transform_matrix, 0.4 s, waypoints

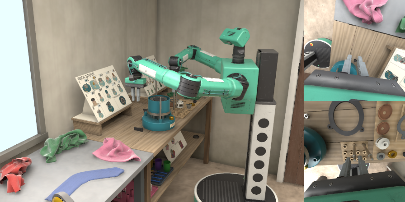R 464 -166 959, -1 0 -100, -14 -99 0, 22. L 632 348 1041, 0 0 -100, 98 -21 0, 18. Base. Camera 256 2037 1570, 16 -94 -30, -99 -17 0
right matrix: 0.990 -0.141 -0.006 0.464 -0.141 -0.990 -0.004 -0.166 -0.005 0.005 -1.000 0.959; gripper: 0.022
left matrix: 0.208 0.978 0.001 0.632 0.978 -0.208 0.004 0.348 0.004 0.000 -1.000 1.041; gripper: 0.018
base: 0.000 0.000 0.000

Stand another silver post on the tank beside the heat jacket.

right matrix: 0.990 -0.141 -0.007 0.464 -0.141 -0.990 0.001 -0.167 -0.007 0.000 -1.000 0.944
